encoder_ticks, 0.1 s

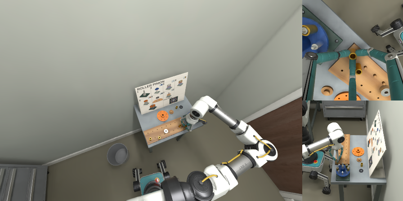R joints 75 84 -58 119 -89 98 104, 414 -360 846, 0 0 -100, -35 94 0, 12, tips 0 -12 199, 11 7 199, -10 5 199. Torso joints 217. Base. Camera 194 -26 1723, 50 -12 -86, -24 -97 0
2904,3004,1389,3403,1037,3161,3229,12,0,-12,199,11,7,199,-10,5,199,217,0,0,2048

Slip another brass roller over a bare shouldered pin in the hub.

2940,2985,1420,3353,1056,3224,3147,0,0,-3,196,-3,-1,193,3,-2,194,218,0,0,2048
